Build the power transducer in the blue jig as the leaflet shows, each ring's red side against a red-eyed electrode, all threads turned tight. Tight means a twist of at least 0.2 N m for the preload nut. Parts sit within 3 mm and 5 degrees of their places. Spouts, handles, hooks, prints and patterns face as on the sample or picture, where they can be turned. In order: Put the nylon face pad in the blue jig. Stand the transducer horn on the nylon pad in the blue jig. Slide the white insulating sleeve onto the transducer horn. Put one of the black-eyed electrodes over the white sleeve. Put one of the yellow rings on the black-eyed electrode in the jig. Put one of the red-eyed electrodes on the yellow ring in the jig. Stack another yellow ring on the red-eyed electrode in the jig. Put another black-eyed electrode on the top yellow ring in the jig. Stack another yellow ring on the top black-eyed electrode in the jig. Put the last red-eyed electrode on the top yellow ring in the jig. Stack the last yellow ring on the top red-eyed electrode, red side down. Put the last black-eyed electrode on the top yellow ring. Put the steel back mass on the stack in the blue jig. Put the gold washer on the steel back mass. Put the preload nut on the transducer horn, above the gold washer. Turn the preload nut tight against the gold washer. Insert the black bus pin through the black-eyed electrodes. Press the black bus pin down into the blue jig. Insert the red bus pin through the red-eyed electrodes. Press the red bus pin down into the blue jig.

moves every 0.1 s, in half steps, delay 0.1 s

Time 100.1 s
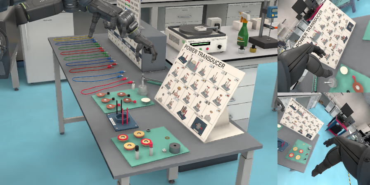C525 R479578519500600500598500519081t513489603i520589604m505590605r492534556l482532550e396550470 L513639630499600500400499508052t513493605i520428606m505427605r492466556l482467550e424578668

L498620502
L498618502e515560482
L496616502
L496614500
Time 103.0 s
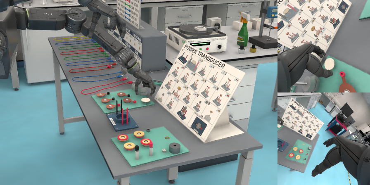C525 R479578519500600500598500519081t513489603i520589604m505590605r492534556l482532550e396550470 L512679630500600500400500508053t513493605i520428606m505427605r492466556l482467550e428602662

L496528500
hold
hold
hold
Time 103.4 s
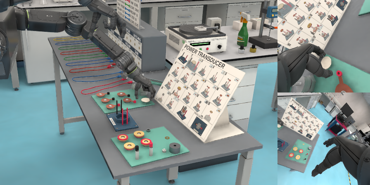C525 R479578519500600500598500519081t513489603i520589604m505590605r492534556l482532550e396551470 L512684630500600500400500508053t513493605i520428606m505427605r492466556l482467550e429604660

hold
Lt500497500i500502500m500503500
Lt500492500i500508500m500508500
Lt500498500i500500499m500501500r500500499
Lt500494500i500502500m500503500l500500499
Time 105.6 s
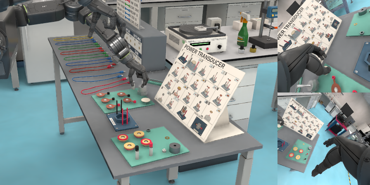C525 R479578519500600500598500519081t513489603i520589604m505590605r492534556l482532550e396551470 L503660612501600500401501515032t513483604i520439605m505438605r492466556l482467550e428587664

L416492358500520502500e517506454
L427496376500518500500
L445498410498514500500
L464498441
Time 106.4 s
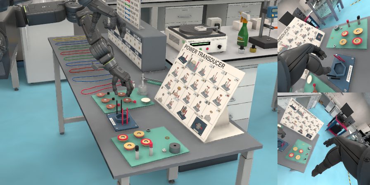C525 R479578519500600500598500519081t513489603i520589604m505590605r492534556l482532550e396550470 L488659585500600500404500528032t513483604i520439605m505438605r492466556l482467550e431586654

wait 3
L498498502
hold
hold
L502498508t500507500i500493500m500494500
L507498520500498500500t500511500i500489500m500490500
L525498549500494500500
L542500581500490500500
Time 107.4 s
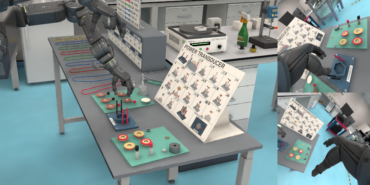C525 R479578519500600500598500519081t513489603i520589604m505590605r492534556l482532550e396550470 L488659586500600500404500528042t513488604i520433605m505433605r492466556l482467550e431587655

L563508614500484500500e487510542
L576520638500482500500e487518542
L584546650500480498500e491538534
L586572654500480498500e493556524
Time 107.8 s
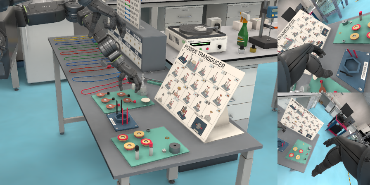C525 R479578519500600500598500519081t513489603i520589604m505590605r492534556l482532550e396550470 L497660600500600500402500522053t513494604i520428605m505428605r492466556l482467550e429588661

L580588648502480498500
L570590632502482498500
L551572599502486498500
L532550567
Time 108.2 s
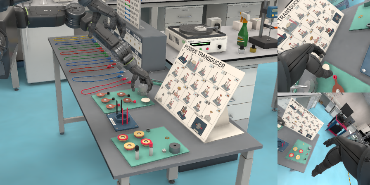C525 R479578519500600500598500519081t513489603i520589604m505590605r492534556l482532550e396551470 L510672623499600500401499512053t513494604i520428605m505428605r492466556l482467550e428597663

L515526534
hold
hold
L498500502
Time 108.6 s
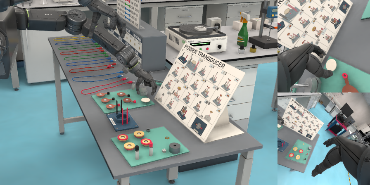C525 R479578519500600500598500519081t513489603i520589604m505590605r492534556l482532550e396551470 L514678631500600500400500508053t513494604i520428605m505428605r492466556l482467550e428603662

hold
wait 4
L498502500
L498506500
L498520500
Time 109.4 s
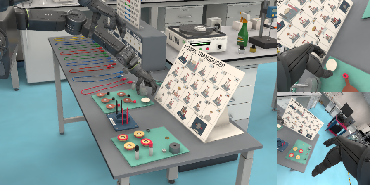C525 R479578519500600500598500519081t513489603i520589604m505590605r492534556l482532550e396551470 L514678631500600500400500508053t513494604i520428605m505428605r492466556l482467550e428603662

L498530502
L498540502
L496542502
L496534502
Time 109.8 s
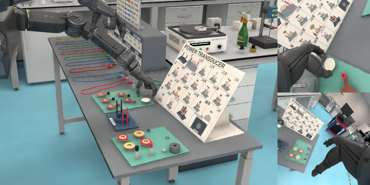C525 R479578519500600500598500519081t513489603i520589604m505590605r492534556l482532550e396551470 L514682631500600500400500508053t513494604i520428605m505428605r492466556l482467550e429606661

L496524500
hold
hold
hold
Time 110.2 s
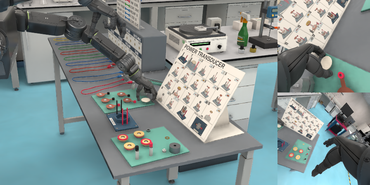C525 R479578519500600500598500519081t513489603i520589604m505590605r492534556l482532550e396551470 L514687631500600500400500508053t513494604i520428605m505428605r492466556l482467550e429610659

hold
Lt500496500i500504500m500503500
Lt500494500i500506500m500508500
Lt500494500m500505500
Lt500495500i500505500m500505500
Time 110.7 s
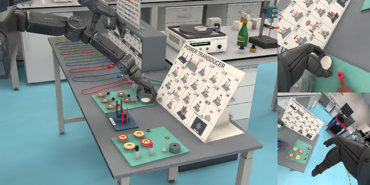C525 R479578519500600500598500519081t513489603i520589604m505590605r492534556l482532550e396551470 L514687631500600500400500508047t513491604i520431605m505431605r492466556l482467550e429610659

Lt500496500i500505500m500504500
Lt500496500
Li500501500m500501500r500500499l500500499
Lt500491499i500502500m500502499r500500498l500500498
L496496502t501487498i500504500m500504499r500500497l501500498
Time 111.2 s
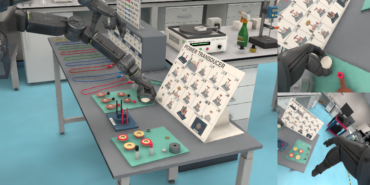C525 R479578519500600500598500519081t513489603i520589604m505590605r492534556l482532550e396551470 L514687631500600500400500508040t513488604i520436605m505436605r492466556l482467550e429610659

L496486502l501500498
L496470500t501488498i499507499m500507499r500500498l501500498
L492436494i499508499r500500498e499450518
L485404482500502500500r500500498l500500498
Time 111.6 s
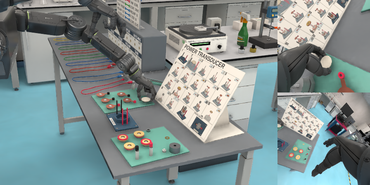C525 R479578519500600500598500519081t513489603i520589604m505590605r492534556l482532550e396551470 L514686631500600500400500508038t513486604i520435605m505435605r492466553l482467548e429609660

L469378453500506500500i499507499r500500498l500500498
L450374423500510502500
L431394388500516502500r500500498l500500498e498414504
L416422366500518502500
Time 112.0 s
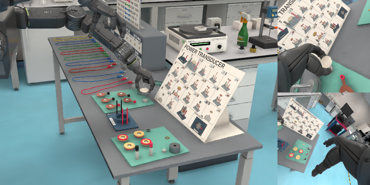C525 R479578519500600500598500519081t513489603i520589604m505590605r492534556l482532550e396550470 L511670625501600500401501510038t513486604i520436605m505436605r492467551l482467546e428597664

L408454351500520500500
L406478347500520500500r500499498l500499499
L412492355498520502500
L422496374498518502500e518492446
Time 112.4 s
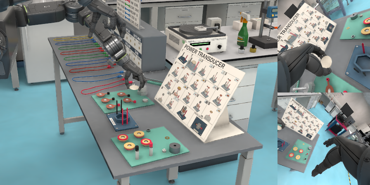C525 R479578519500600500598500519081t513489603i520589604m505590605r492534556l482532550e396550470 L499661604501600501402501520038t513486604i520436605m505436605r492466549l482467544e429588661

L441498406498514502500e513494456
L460498439
Lr499499499l500499499
L488498490500502500500
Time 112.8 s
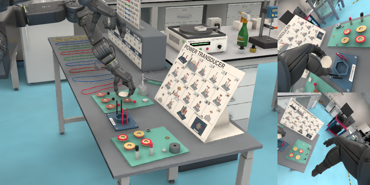C525 R479578519500600500598500519081t513489603i520589604m505590605r492534556l482532550e396550470 L489660587500600500404500527038t513486604i520436605m505436605r492466548l482466544e431587654

hold
L496498500
hold
hold
hold
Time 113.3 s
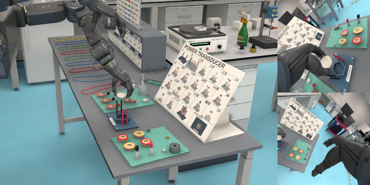C525 R479578519500600500598500519081t513489603i520589604m505590605r492534556l482532550e396550470 L488660585500600500404500528038t513486604i520436605m505436605r491465547l482465543e431587653

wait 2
L498504502498500498500
L498510502498500496500
L496526502
L496542502498500498500
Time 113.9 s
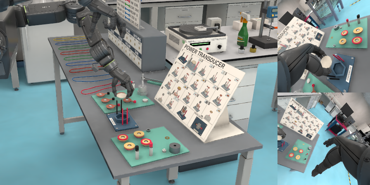C525 R479578519500600500598500519081t513489603i520589604m505590605r492534556l482532550e396550470 L488661585501600500404501528038t513486604i520436605m505436605r491465547l482465543e431587654

L496556502
L498566502
L498570502e500568498
L496572502
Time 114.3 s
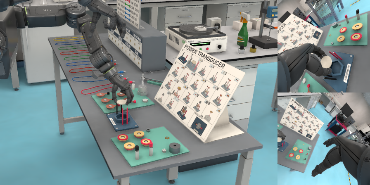C525 R479578519500600500598500519081t513489603i520589604m505590605r492534556l482532550e396550470 L488670585501600499404501528038t513486604i520436605m505436605r491465547l482465543e432593653

L496568502
L496564502
L498548500
L498532502
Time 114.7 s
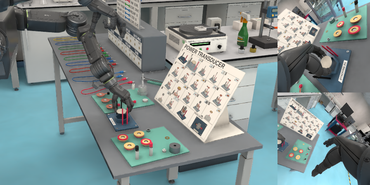C525 R479578519500600500598500519081t513489603i520589604m505590605r492534556l482532550e396550470 L488681585501600499404501528038t513486604i520436605m505436605r491465547l481465543e432604652

L498516502
hold
hold
hold
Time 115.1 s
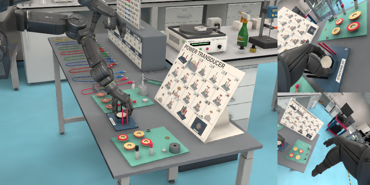C525 R479578519500600500598500519081t513489603i520589604m505590605r492534556l482532550e396550470 L488684585501600499404502528038t513486604i520436605m505436605r491465547l482465543e431606652

L498498502t501491499i499505499m500505499r500499500
L498496502t500497500i500502500m500502500
Lt500501500i500499500m500499500r500501500
L498494502t500501500i500498500r500501500
L498486502t500501500i500498500m500498500
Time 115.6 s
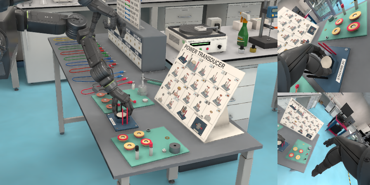C525 R479578519500600500598500519081t513489603i520589604m505590605r492534556l482532550e396550470 L488683585501600499404502528040t513488604i520435605m505435606r491465547l482465543e431606652

L498472502t500502500i500497500m500497500
L498442504t500505500i500495500m500494500r500500501l500500501e502460510
L500410512498498500500r500500503e499442522
L509386536496494500500r500499504l501502504e493426542
